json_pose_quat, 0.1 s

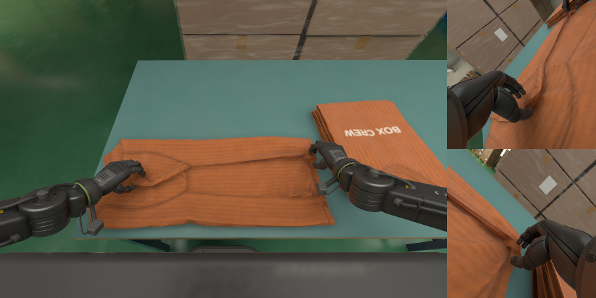R 409 -277 30, 34 3 -94, 94 8 34, 26, tips 12 20 105, 18 59 105, 3 59 105, -11 59 102, -23 61 92. L 331 242 42, 26 -17 -95, -81 50 -31, 29, tips 13 -18 104, 17 -60 105, 3 -61 105, -11 -61 102, -23 -62 92. Base. Head 0 58. Camera 120 0 547, 53 0 -85, 0 -100 0
{"right": {"position": [0.409, -0.277, 0.030], "rotation": [0.115, 0.667, 0.725, 0.126], "gripper": 0.026, "thumb": [0.012, 0.020, 0.105], "index": [0.018, 0.059, 0.105], "middle": [0.003, 0.059, 0.105], "ring": [-0.011, 0.059, 0.102], "little": [-0.023, 0.061, 0.092]}, "left": {"position": [0.331, 0.242, 0.042], "rotation": [0.076, -0.480, 0.863, -0.138], "gripper": 0.029, "thumb": [0.013, -0.018, 0.104], "index": [0.017, -0.060, 0.105], "middle": [0.003, -0.061, 0.105], "ring": [-0.011, -0.061, 0.102], "little": [-0.023, -0.062, 0.092]}, "base": [0.000, 0.000, 0.000], "head": [0.000, 1.013]}

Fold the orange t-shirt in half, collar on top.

{"right": {"position": [0.406, -0.276, 0.049], "rotation": [0.105, 0.669, 0.728, 0.110], "gripper": 0.030, "thumb": [0.012, 0.018, 0.105], "index": [0.018, 0.060, 0.105], "middle": [0.003, 0.061, 0.105], "ring": [-0.011, 0.060, 0.102], "little": [-0.023, 0.062, 0.092]}, "left": {"position": [0.328, 0.244, 0.057], "rotation": [0.069, -0.471, 0.871, -0.125], "gripper": 0.032, "thumb": [0.013, -0.017, 0.104], "index": [0.017, -0.061, 0.105], "little": [-0.023, -0.063, 0.092]}}
